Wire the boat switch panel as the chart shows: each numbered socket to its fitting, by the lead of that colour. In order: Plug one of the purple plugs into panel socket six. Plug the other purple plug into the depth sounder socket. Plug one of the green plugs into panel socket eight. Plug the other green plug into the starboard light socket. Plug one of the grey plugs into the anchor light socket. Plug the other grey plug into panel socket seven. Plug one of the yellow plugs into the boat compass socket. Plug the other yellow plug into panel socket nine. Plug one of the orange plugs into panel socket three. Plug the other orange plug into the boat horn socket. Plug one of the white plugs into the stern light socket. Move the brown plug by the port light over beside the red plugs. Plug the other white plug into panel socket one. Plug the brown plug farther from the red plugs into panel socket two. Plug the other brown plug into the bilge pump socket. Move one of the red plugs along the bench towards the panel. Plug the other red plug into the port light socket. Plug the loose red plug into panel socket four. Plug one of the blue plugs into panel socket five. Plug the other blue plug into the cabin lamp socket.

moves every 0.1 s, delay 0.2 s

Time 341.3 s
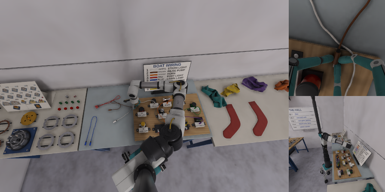C562 R478770365500600500521500598009t500486699i507505698m492506699e564677361

R498490498e501492502
R496481497501501500500e500489503
R489470496501507500500t500512496i494492497m509489495e496490504
R482465493500515500500e489493505
R476465491499521500500
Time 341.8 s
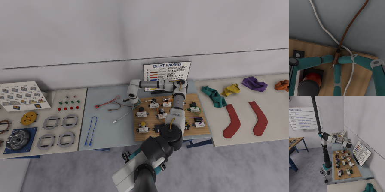C562 R477767364500600500522500598009t500486699i507505698m492506699e564676361

R473468490500523499500
R471473490500524499500
R471476490500524499500
R470478491500524500500
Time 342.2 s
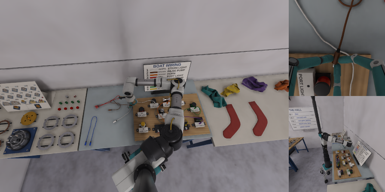C562 R470757362499600500540500592009t500486699i507505698m492506699e559674363

R470479491500524500500
R470479490500524500500
R470479490500524500500
R470481490500524501500i495492497m508489495
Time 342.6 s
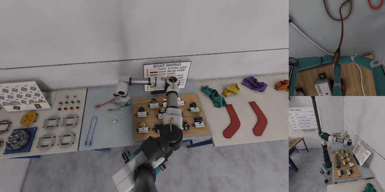C562 R459749359500600500567500574009t500486699i507505698m492506699e549674365

R470484490501523500500
R469487491501523500500
R468490491500524500500
R468493491500524500500
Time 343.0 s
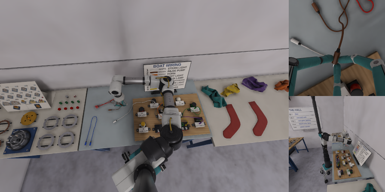C562 R449743356500600500585500553009t500486699i508505698m492505698e539673367

R468495490500524501500
R468496490501524500500
R467496490501524500500
R467496491500524500500i496493498m507488496
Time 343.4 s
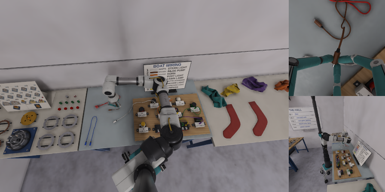C562 R440741354500600500595500530009t500485699i508505698m492505698e527674366

R467497491500524501500
R467499492500524501500
R467502493501524501500
R466506494501524500500
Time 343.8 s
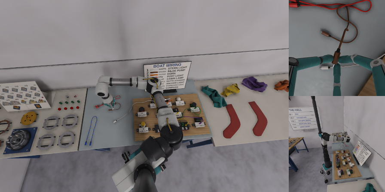C562 R428740351500600500600500498009t500485699i508505698m492505699e516674365

R465510495501524500500
R465512496500523500500
R465514496500523501500
R465515497500524501500
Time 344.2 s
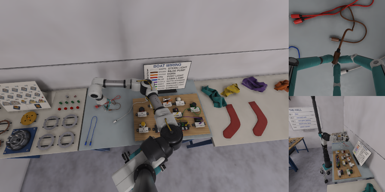C562 R416743350500600500595500470009t500485699i508505698m492505699e505676361

R466517497501524501500
R466521497501523500500
R466527497501521500500
R468534497500519501500
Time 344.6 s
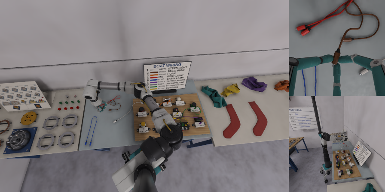C562 R405748349500600500584500445009t500485699i508505698m492505699e495678356

R470539498501518501500
R474541498501517501500
R476539498501516501500
R482534498501511501500
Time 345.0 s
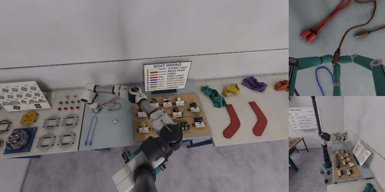C562 R395758349500600499571500429009t500485699i508505698m492505699e484682349

R489527498501506501500
R495517499
hold
hold
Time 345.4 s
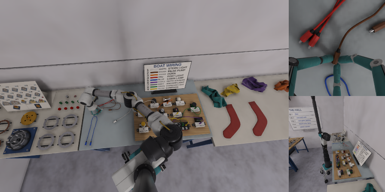C562 R388772349500600500559500420009t500485699i508505698m492505699e477686342

R500499499500500500500
hold
hold
R500498498
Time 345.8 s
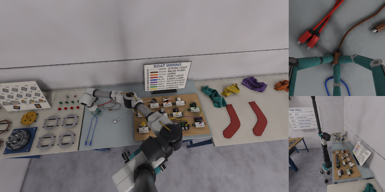C562 R388773349500600500559500419009t500485699i508505698m492505699e477687341

hold
Rt500510497i498494499m505492497
Rt500503499i499498500m502497499
Rt500499500i501500500m499500500
Rt500499500i501501500m499501500
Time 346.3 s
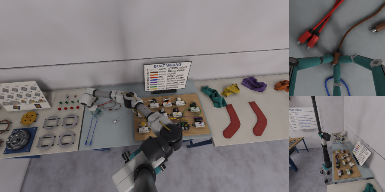C562 R388773349500600500559500419010t500485699i508505698m492505699e477687341

Rt500499500i502501500m498501500
Rt500498500i503501500m498501500
Rt500498500m497501500
Rm498501500
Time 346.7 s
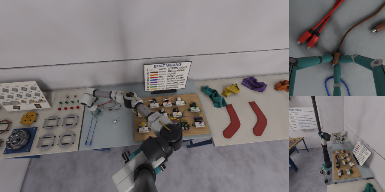C562 R388773349500600500559500419013t500483699i509506698m490506699e477687341

Ri503502500m496502500
Rt500501500i504502501
hold
hold
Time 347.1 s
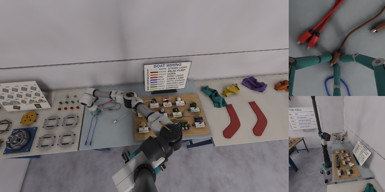C562 R388773349500600500559500419018t500481699i511507698m488507699e477687341

R500498499
R500493499
R500486498i501501500
R501476497
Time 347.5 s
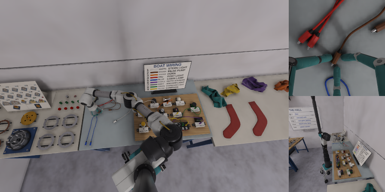C562 R388773349500600500559500419022t500482699i515509699m485509699e477687341

R503470496t500499500
R504465496
R504465495
R504469495
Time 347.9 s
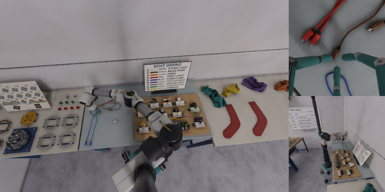C562 R389767348499600500559501419023t500482699i516509699m485509699e478684343

R503476495
R502485497
hold
hold
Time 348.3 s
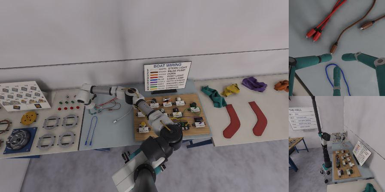C562 R390757347499600500559501419024t500481699i516510699m485509699e480680347

hold
R500488498500499500500
R500478498501497500500
R500472498503491502500
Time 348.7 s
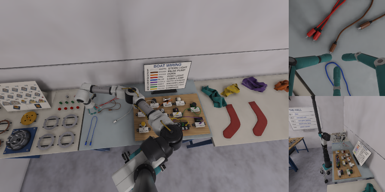C562 R390755347500600500559500419024t500481699i516510699m485509699e480680347

R501474497504485503500
R501478495505480504500
R500479494505478505500
R498480491505477505500
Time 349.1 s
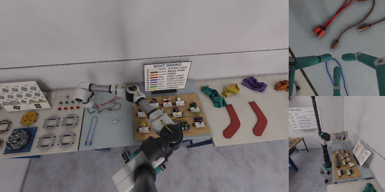C562 R390747347498600503566503425024t500481699i516510699m485509699e481676349

R496483489504478506500
R494488485503478506500
R493493483503478506500
R493496482503478506500
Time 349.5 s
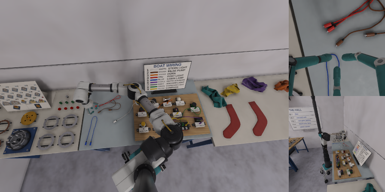C562 R389740344489599507584513447024t500481699i516510699m485509699e484674352

R493498482503479506500
R495499486502485505500
hold
hold
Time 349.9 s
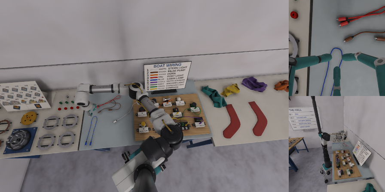C562 R386739339480598506593521471024t500481699i516510699m485509699e487674353

hold
hold
B498498500
B494490500
B487478500
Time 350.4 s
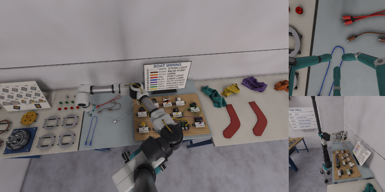C562 R385739338478597506594522475024t500481699i516510699m485509699e487674354

B480466500
B475456499
B471448499
B468444499
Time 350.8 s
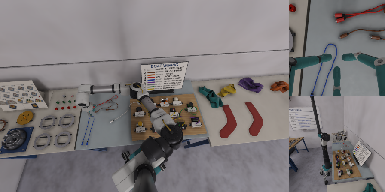C562 R388740339479598506594522475024t500481699i516510699m485509699e489674356

B466444500
B467446499
B470450499
B474456499
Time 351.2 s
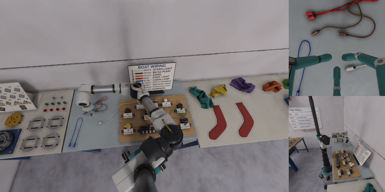C562 R386739339478597506594522474024t500481699i516510699m485509699e489675355

B479465500
B485476500
B493488500
hold
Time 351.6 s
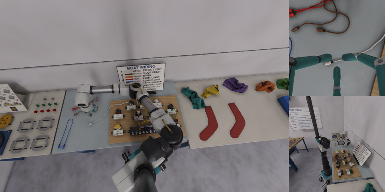C562 R384739337478597506594523474024t500481699i516510699m485509699e485674352

hold
hold
hold
hold
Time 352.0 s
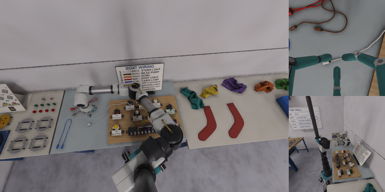C562 R384739336479598506594522475024t500481699i516510699m485509699e485674352

hold
hold
hold
hold
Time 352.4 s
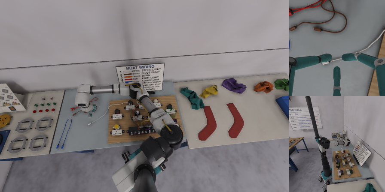C562 R385739338478597506594522475024t500481699i516510699m485509699e487674354

R497499493501493502500
R494500487501486504500
R493500483501480506500
R492501482501478507500
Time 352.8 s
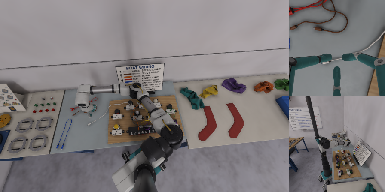C562 R385739337477597505595524478024t500481699i516510699m485509699e488674354

R493505484500478507500
R493509485500478507500
R495514489499478507500
R496517492499478507500
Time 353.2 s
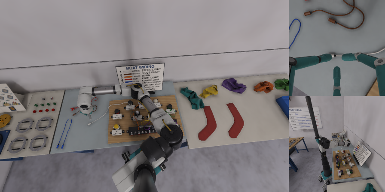C562 R382740331469595499595531502024t500481699i516510699m485509699e489677354

R498518495498479507500
R499519496498479507500
R499519498498479507500
R499521500497478507500
